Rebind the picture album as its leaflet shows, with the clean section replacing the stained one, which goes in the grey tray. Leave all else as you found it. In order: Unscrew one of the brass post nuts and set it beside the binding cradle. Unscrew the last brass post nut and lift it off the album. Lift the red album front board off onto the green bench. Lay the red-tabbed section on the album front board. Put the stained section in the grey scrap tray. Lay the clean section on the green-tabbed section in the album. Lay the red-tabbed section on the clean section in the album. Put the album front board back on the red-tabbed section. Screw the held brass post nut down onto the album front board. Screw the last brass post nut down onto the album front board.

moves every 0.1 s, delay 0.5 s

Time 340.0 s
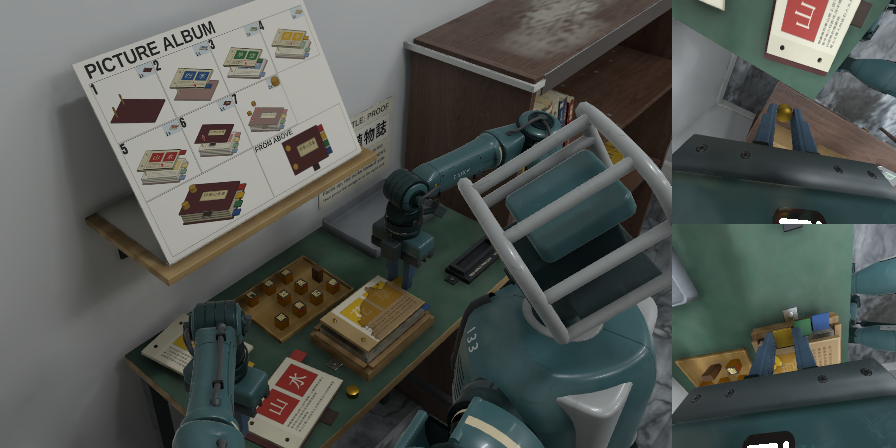C538 R531730497500600500574500433024e596671536 L463720406501600500591499459021e475655333

hold
hold
R502499512499500502500
R504498525498500503500
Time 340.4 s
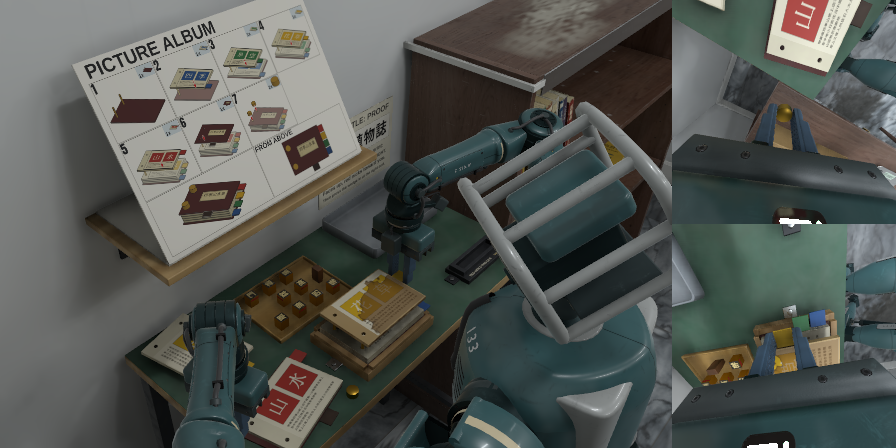C538 R531726497500600500574500433024e596670536 L463720406500600500591499459021e475655333

R506499538498500502500
R506500547499499502500e527507500
R506502554e524506499
R505503556500499500500
